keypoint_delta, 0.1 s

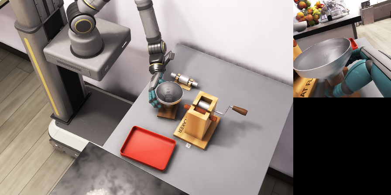R 60 1023 732, 58 48 -66, -75 0 -66, 66, tips 12 0 104, 17 78 105, 3 78 105. Camera 1852, -1 81 59, 100 1 0

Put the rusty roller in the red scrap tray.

R480488526499510507493509501t500500500i500500500m500500500
